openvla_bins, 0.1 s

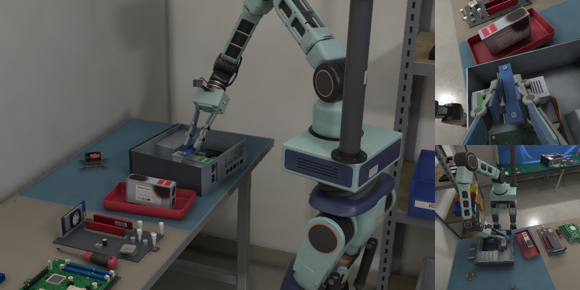R -75 -9 2128, -36 89 -29, -86 -20 47, 21. Base. Camera 945, 0 -92 -38

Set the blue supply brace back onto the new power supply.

128 131 129 128 128 128 24 128 128 128
